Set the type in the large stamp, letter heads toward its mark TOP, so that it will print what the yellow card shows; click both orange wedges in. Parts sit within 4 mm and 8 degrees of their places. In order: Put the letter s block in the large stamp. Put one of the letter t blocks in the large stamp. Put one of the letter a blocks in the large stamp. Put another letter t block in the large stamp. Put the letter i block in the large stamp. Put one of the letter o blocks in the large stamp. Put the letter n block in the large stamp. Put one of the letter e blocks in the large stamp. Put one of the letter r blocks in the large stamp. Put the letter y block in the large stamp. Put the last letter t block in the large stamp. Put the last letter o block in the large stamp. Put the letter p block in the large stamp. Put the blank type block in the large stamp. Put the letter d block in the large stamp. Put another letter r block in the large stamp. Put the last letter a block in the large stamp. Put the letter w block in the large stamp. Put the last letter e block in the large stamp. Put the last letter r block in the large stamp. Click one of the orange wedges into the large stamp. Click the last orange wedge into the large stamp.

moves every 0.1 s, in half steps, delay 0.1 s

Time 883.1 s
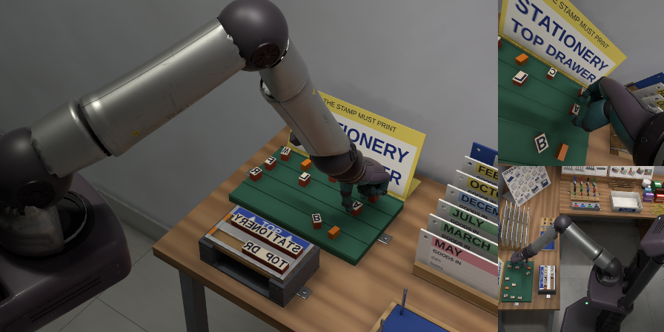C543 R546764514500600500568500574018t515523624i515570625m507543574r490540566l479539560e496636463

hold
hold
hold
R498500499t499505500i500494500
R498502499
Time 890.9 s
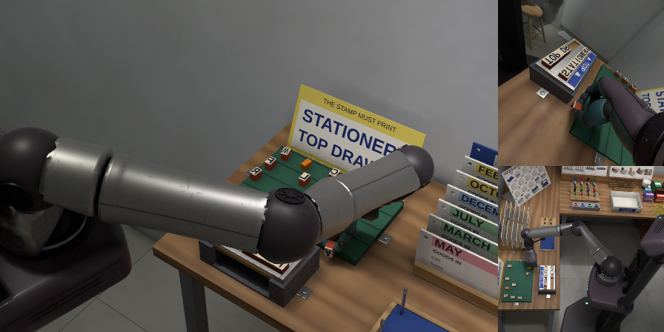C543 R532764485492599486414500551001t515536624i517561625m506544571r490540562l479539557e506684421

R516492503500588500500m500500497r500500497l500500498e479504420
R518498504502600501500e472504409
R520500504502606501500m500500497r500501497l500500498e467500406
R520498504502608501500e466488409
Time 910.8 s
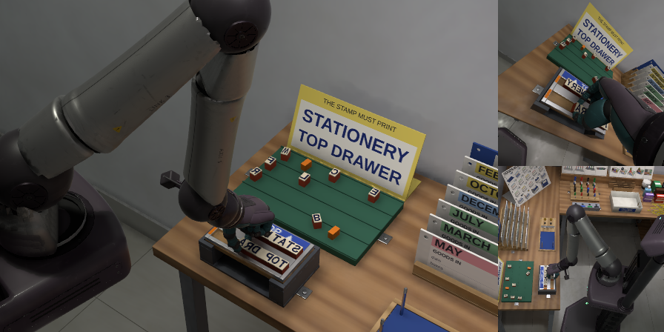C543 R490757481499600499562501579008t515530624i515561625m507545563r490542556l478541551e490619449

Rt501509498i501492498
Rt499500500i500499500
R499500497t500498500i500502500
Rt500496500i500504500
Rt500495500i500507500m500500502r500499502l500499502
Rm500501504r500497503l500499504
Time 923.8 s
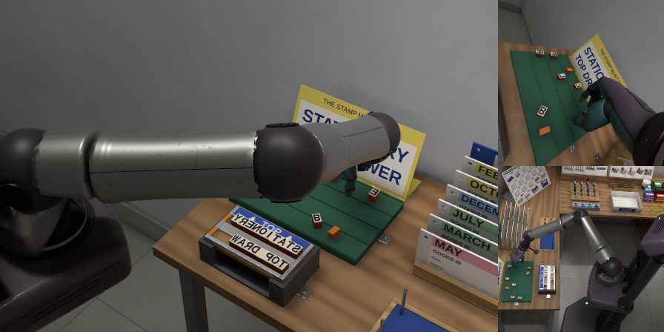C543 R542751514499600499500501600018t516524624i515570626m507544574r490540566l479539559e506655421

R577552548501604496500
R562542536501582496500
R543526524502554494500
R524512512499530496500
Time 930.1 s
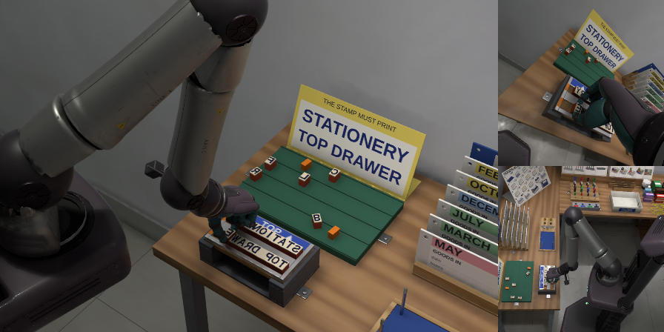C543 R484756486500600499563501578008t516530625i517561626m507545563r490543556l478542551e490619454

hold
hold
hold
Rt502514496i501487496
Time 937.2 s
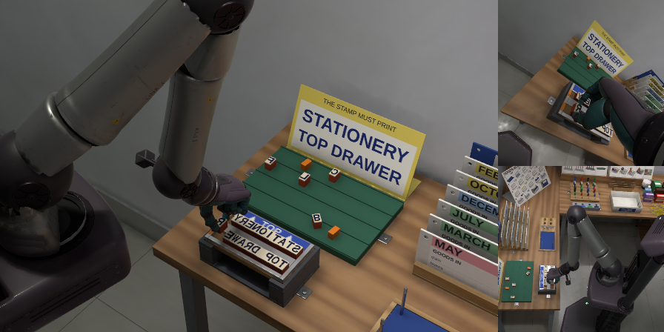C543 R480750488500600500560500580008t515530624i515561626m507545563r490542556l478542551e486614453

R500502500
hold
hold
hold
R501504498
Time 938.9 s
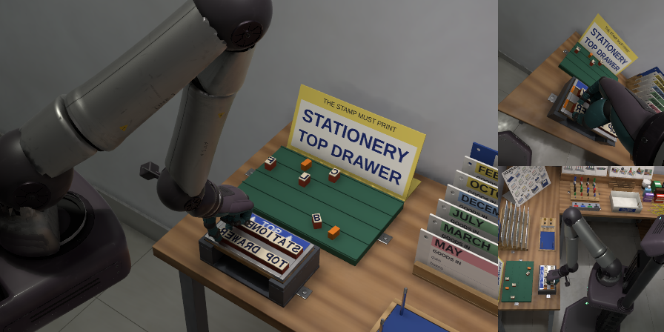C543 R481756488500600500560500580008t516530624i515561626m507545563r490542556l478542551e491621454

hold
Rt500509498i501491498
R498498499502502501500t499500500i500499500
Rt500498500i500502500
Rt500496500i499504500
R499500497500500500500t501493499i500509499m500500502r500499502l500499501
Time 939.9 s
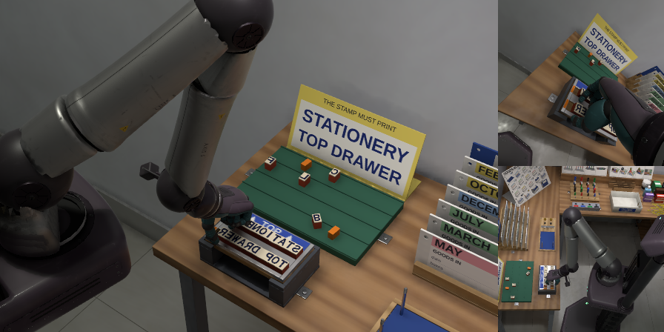C543 R481757488500600501561500579020t516522624i515570625m507543566r490541559l478541553e491621454

R500486500m500500502r500499505l500500503
R498476499m500500502r500500502l500500502
R499470497m500500502r500500502
R503470503
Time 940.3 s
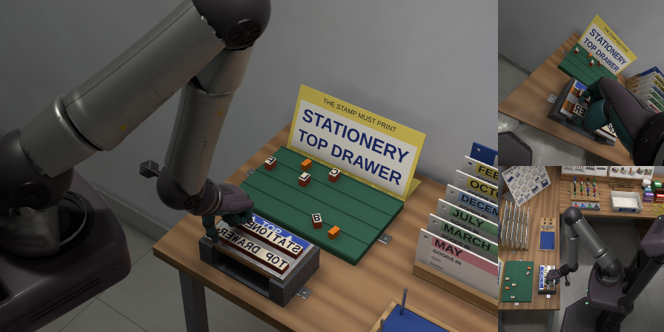C543 R481756488500600500561500580018t515523624i515570625m506543571r490540565l478540558e490619454

R512474514m500501502
R526482538500502500500
R545490565500504500500
R562494589500506500500
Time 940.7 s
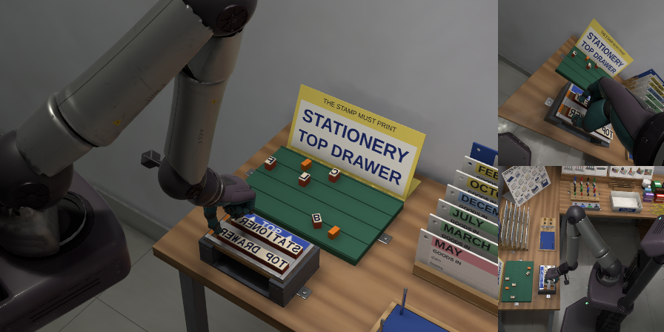C543 R483751490500600500561500579019t515523624i515570625m506543574r490540566l478539559e486614453

R573496607500508500500
R581496616500508500500
R583498621501508498500
R583498621501508498500
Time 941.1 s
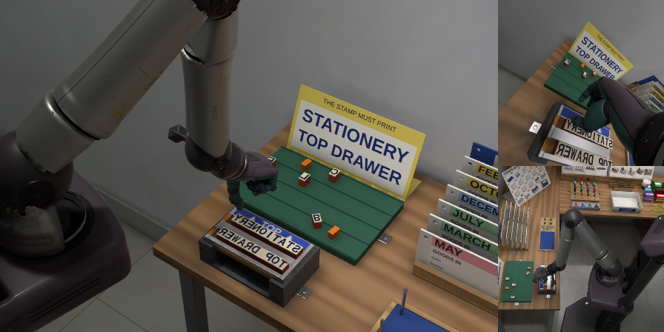C543 R494750506499600500564500577019t515523624i515570625m506544574r490540566l478539559e482613462

R583498621501508498500
R583504621500508500500
R585514621500508500500
R581532616
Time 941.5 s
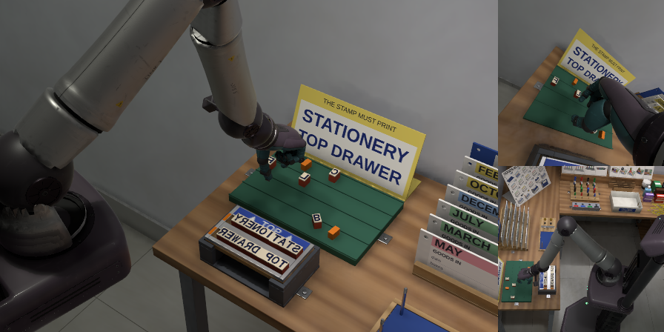C543 R508751526500600500567500574019t515523624i515570625m506544574r490540566l478539559e479617474

R572550605501506498500
R554552580
R535540549
R518524523
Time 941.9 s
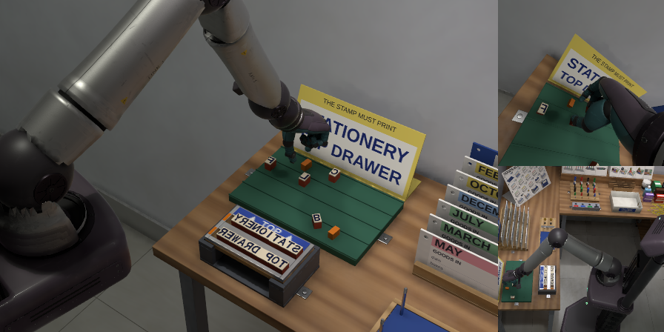C543 R521758544499600499570501572019t515523624i515570625m506544574r490540566l478539559e478629488

R508516507
R504512501
R501510498
R499506497
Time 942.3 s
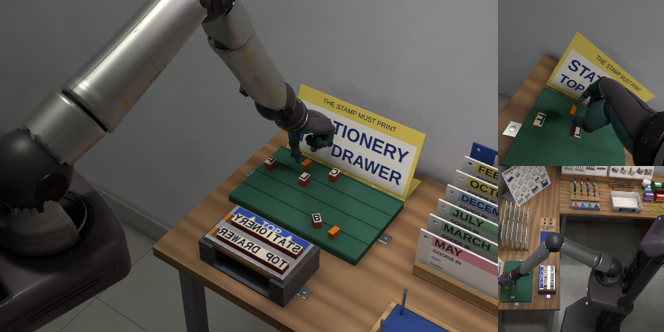C543 R523761547500600500570500571019t515523624i515570625m506544574r490540566l478539559e478633490

hold
hold
hold
R501510496
R501522496
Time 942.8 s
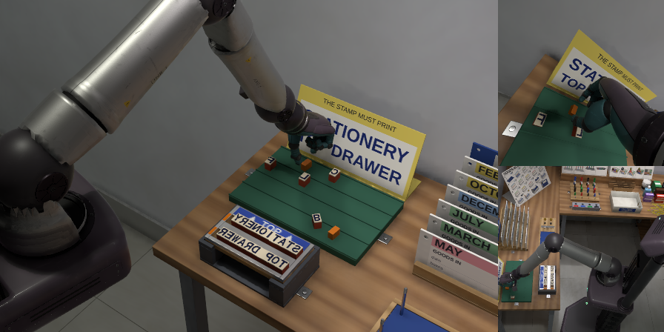C543 R523762547500600500570500571019t515523624i515570625m506544574r490540566l478539559e478634491

R501528496
R501524498
hold
R499506497
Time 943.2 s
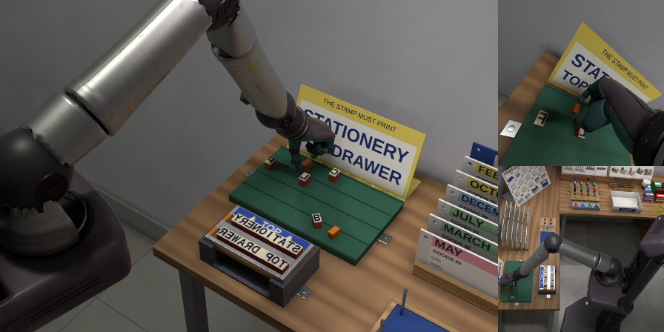C543 R523766547500600500570500571019t515523624i515570625m506544574r490540566l478539559e480637491

hold
hold
hold
R501500498t500504500i500497500
R501502498
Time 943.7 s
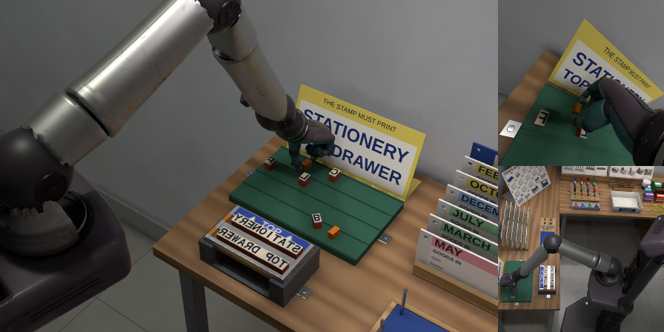C543 R523767547500600500570500571019t515523624i515570625m506544574r490540566l478539559e480638491

Rt500504500i500496500
Rt500504500i500496500
R499492497i500496500
R499482497t500503500i500496500
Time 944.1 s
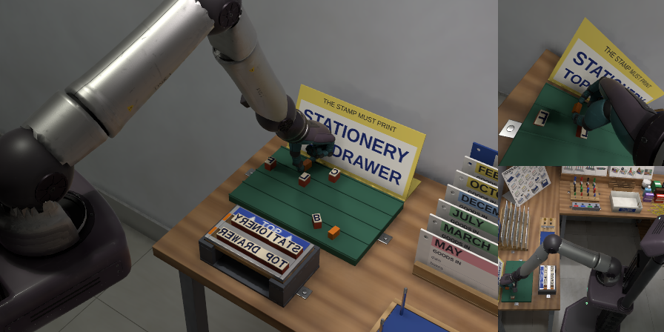C543 R523768547500600500570500571012t515528624i515567625m506544574r490540566l478539559e480639491

R499466497t500503500i500496500
R497452495t500501500i500498500
R492440487t501508498i501492498m500500498r500500498l501500499
R481434473t501514495i502486495m500500497r500500497l501500497
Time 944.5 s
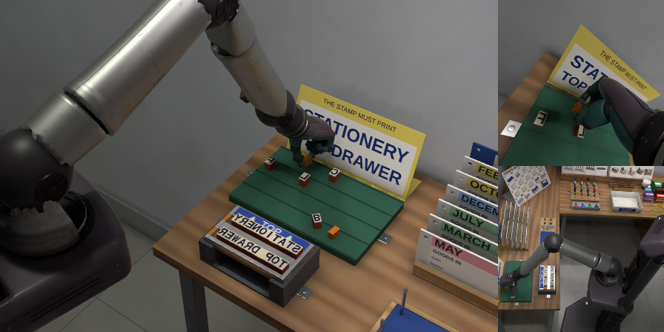C543 R523765547500600500570500571009t515530624i515564626m506544574r490540566l478539559e479635491

R460434447500498500500t502516495i503485495m500500497r500500497
R439440422500494500500t502517495i503484495m500500497r500500497l501500497
R420454401500492500500t501517495m500500497r500500497
R410470387500490500500m500500497r500500497l500500498e515440412
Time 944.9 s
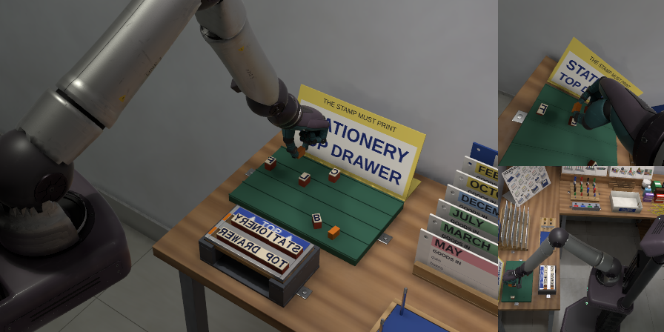C543 R519754542500600500570500572007t515531624i516563625m506544571r490540563l479539557e476624485

R403484381500490500500t501516495m500500497r500500497l500500498
R402492379499490502500
R400496378499490502500m500500497r500501497l500501498
R403498381499490502500
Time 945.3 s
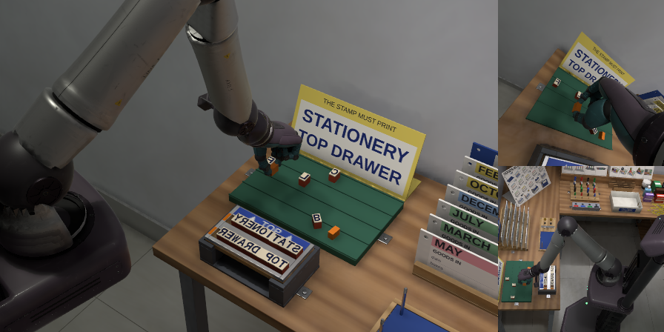C543 R503749522501600500565500576007t515532624i516563625m507544567r490540559l479539554e479615471

R411502392501490503500t502516495m500500497l500501498
R423504406501492503500m500501498r499501499
R445506434
R467506460500496500500
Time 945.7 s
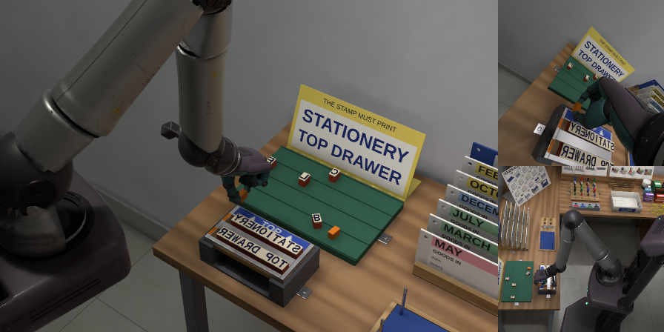C543 R488750504500600500561500579007t515532624i516563625m507544564r490541557l479541552e482612461

R483506482m500500499r500501499l500501499
R494506492
R497506497
R499504497
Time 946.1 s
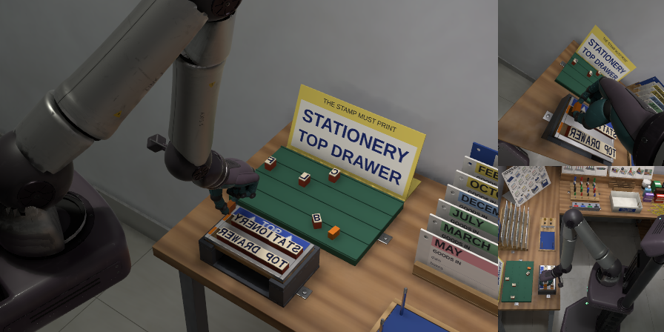C543 R484751499500600500560500580007t515532624i516563625m507545563r490542556l478541551e483614460

hold
hold
hold
R499504496504506501500
R500510494506510502500t503515495r500501500
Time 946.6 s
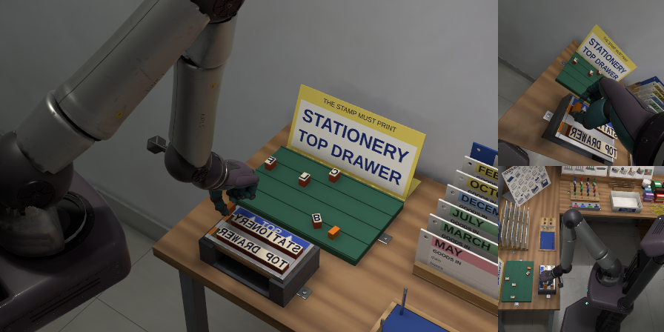C543 R484751499500600500560500580007t515532624i516563625m507545563r490542556l478542551e484614460

R502514492506510502500
R504516493
R504518495
R501518496
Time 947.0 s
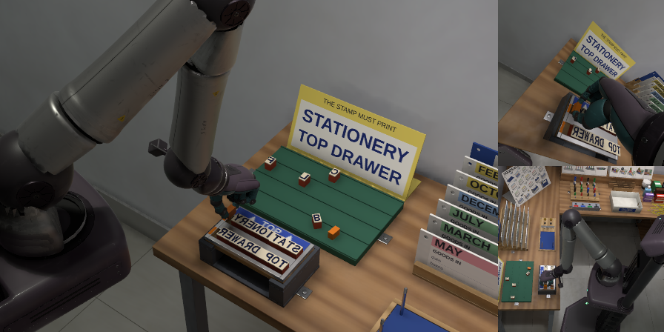C543 R484753498499600503564498577007t516532624i516563625m507545563r490543556l478542551e486617460

R501516498
R498512499
R498508499
R496506499
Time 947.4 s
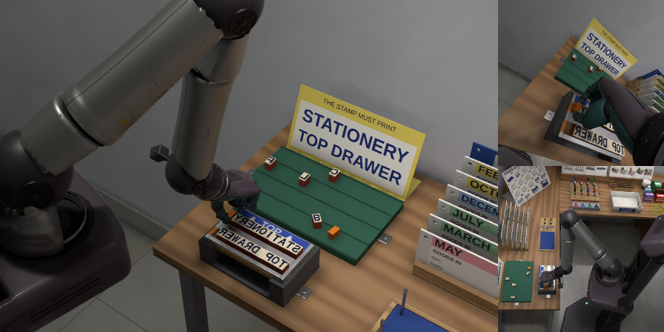C543 R484756498499600503564498577007t516532624i516563625m507545563r490543556l478542551e489620460

R496504499
hold
hold
Rt501511497i501487496
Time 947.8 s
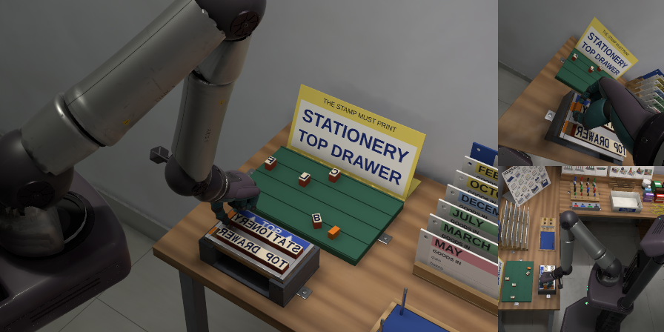C543 R484757498499600503564498577007t516532624i516563625m507545563r490543556l478542551e489621461

Rt500504499i500496499
Rt500499500i500501500
Rt501497500i501503500
Rt501495500i501504500
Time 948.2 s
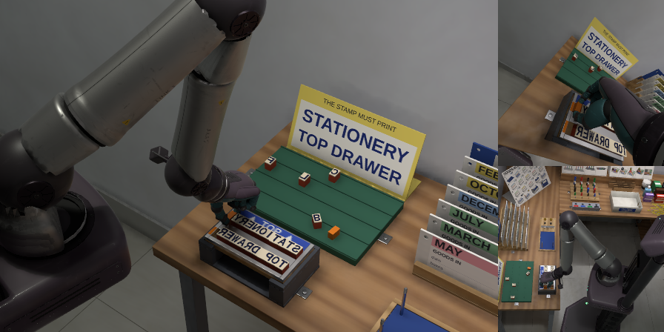C543 R484757498499600503564498577009t516531624i515565626m507545562r490543556l478542551e489621461

Rt500494500i500505500m500499505r500499502l500499503
Ri499503500m500499506r500498506
Rm500501507r500499504l501498506
R500498500m500500506l501499503
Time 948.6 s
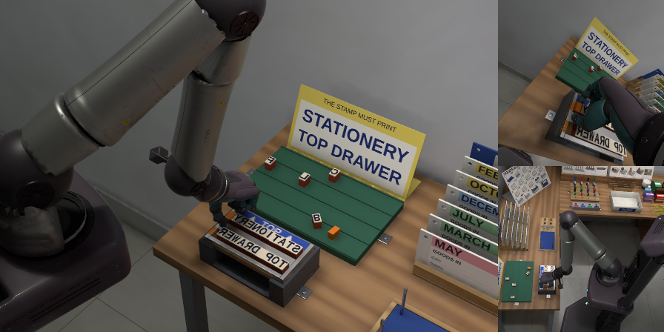C543 R484757498499600503564498577017t516525624i516570626m507544567r490542559l478541553e489622461

R497490501496496499500m500500502r500500502
R497482501494492498500m499500502l500500502
R496476501494494498500m499500502r500500502
R493476496496502499500m500500502r500500502
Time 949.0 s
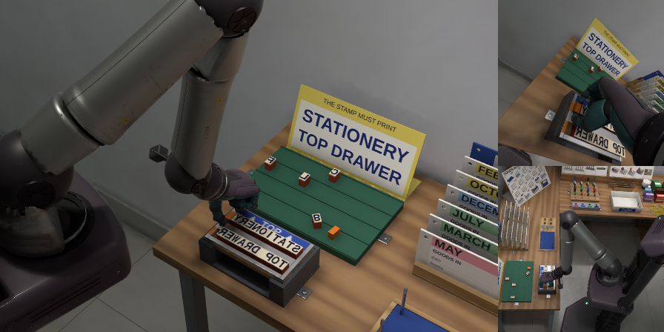C543 R484756499500600502562499578018t516524624i515570626m506544571r490541562l479540556e488620462

R483482488500522500500m500500502r500500502l500500502
R475490479500536500500r500500502
R473500479500538500500m500500501
R480508483500530500500r500499501l501500501
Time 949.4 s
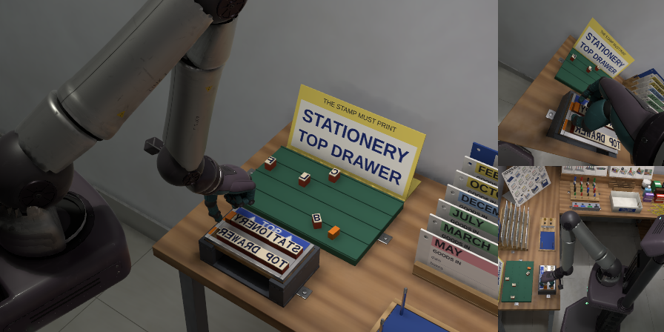C543 R482753497500600501569500573018t516524624i515570626m506544574r490541565l478539559e484616464

R488512490r500499501
R494514494500508500500
R499518496
R499522496
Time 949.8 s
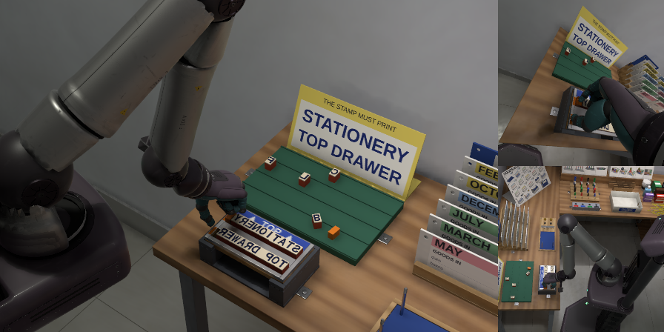C543 R479754496500600501577500563017t516524624i515570625m506544574r490540566l479539560e484619468

R499526496t499499500
R498526493
Ri499503501
R496522492
